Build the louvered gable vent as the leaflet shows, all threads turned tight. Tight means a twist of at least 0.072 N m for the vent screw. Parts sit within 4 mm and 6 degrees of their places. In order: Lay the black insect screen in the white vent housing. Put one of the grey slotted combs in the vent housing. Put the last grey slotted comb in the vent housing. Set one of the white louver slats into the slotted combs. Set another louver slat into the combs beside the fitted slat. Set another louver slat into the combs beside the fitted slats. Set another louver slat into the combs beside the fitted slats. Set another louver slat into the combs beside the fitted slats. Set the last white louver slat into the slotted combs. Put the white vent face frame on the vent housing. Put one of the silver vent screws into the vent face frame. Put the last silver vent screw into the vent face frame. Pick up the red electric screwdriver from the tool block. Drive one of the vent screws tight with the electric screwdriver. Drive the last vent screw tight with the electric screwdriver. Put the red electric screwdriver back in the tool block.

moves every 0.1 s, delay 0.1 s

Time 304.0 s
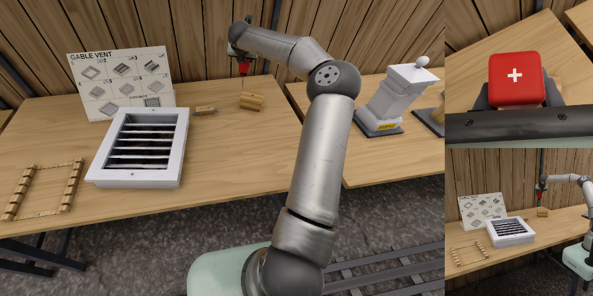C552 R529612459520571568596499473042e559563338

R524509506500502500500
R514511504500501500500e508509503
R507512501500501500500
R502508500
hold
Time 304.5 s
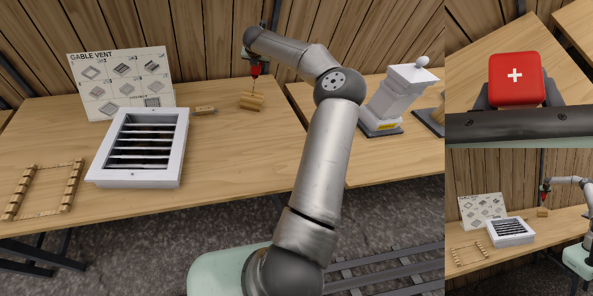C552 R541617462522571567595500469042e564567339

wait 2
R499499500
R499501500
R500505500
R500510499
R500514499
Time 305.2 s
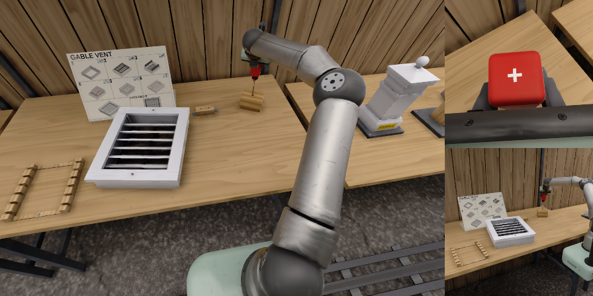C552 R541619462523571567595500469042e564568340

R500518500
R500523500500500500500
R499526500
R499522499
R500516499
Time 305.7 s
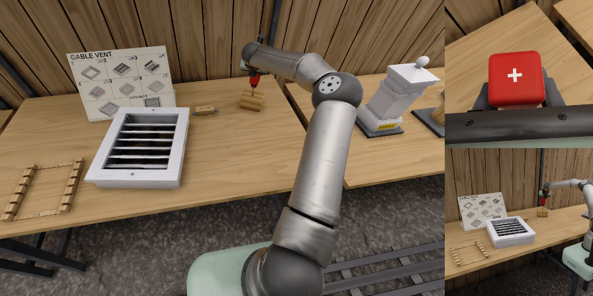C552 R541630462523570568595500469042e564571341

R500508499
hold
hold
hold
hold
R500499500500500500516
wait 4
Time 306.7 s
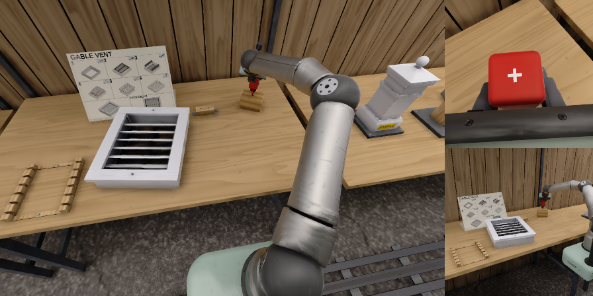C552 R541635462523570568595499469042e565573342

hold
hold
hold
R499498497
R497492491
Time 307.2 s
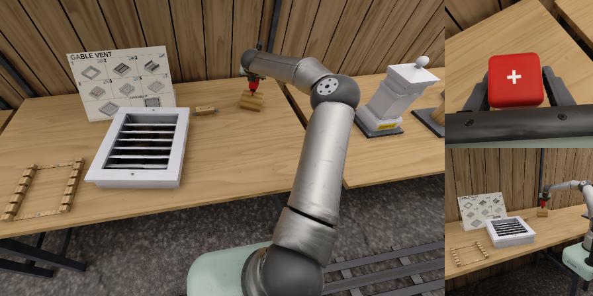C552 R541635462523570568595499469058e565573342

R495483484
R493475477
R492469474
R491466473e504474479
R492465475e504476479
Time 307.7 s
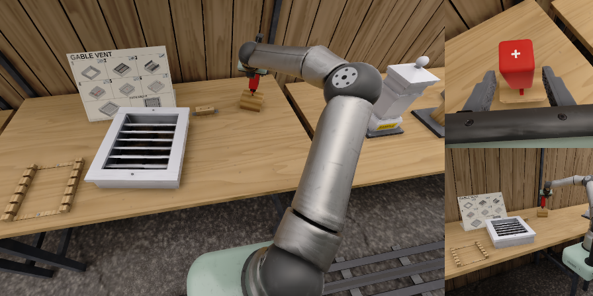C552 R537622451523570568595499469058e566562335

R493466478
R494471482
R496480487
R498489493
R499496498
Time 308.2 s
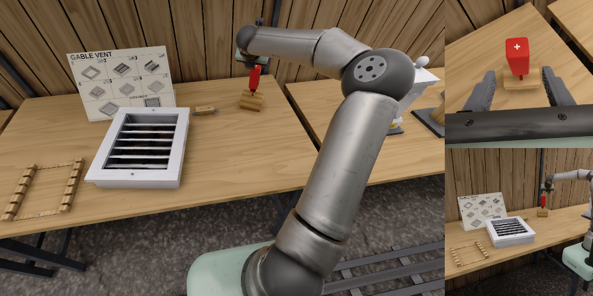C552 R534607441523570568595499469058e567550325

hold
hold
hold
hold
hold
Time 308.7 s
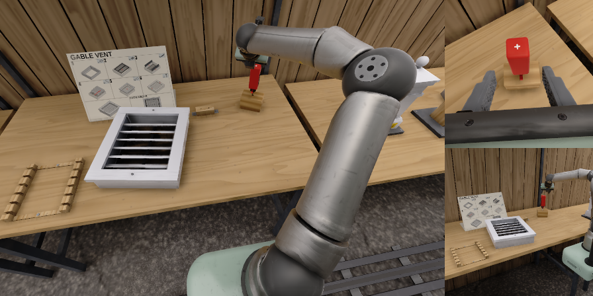C552 R534607441523570568595499469058e566550324

hold
hold
hold
hold
hold
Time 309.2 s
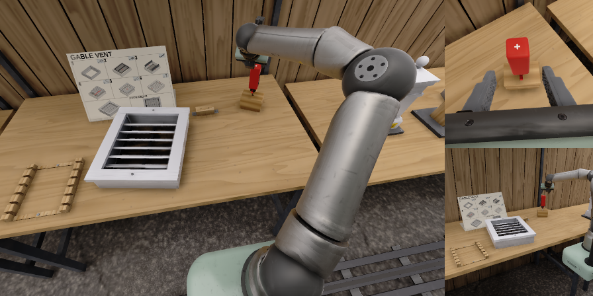C552 R534607441523570568595499469058e566550324

done
